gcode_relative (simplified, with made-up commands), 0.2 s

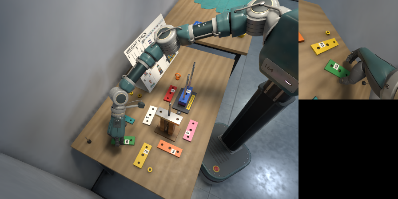R 658 -183 72, 9 -3 -100, 50 86 2, 58, tips 15 0 124, 21 72 125, 4 73 125, -10 41 58, -21 38 54. Base. Camera 657 183 868, -22 -52 -82, -89 45 -4

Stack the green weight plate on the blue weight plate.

G91 G1 X2.4 Y3.5 Z-2.7 A0.0 B0.0 C0.0 S57.6
